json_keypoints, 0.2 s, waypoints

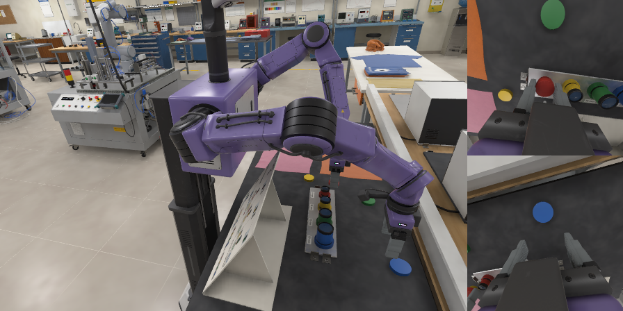R 571 -153 894, -1 0 -100, -1 -100 0, 76. L 424 124 882, 0 0 -100, -1 -100 0, 37. Base. Camera 369 -780 1502, -31 81 -50, 95 31 -7
{"right": {"points": [572.0, -153.1, 1014.5, 571.5, -105.0, 894.5, 570.5, -201.0, 894.5]}, "left": {"points": [423.8, 123.3, 1002.4, 423.7, 95.0, 882.3, 424.2, 152.0, 882.5]}, "base": [0.0, 0.0, 0.000]}

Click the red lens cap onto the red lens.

{"right": {"points": [604.8, -157.6, 997.3, 604.8, -110.1, 877.3, 604.8, -205.2, 877.3]}, "left": {"points": [421.4, 120.6, 1002.3, 421.4, 95.0, 882.2, 421.4, 146.2, 882.3]}, "base": [-0.2, 0.0, 0.000]}
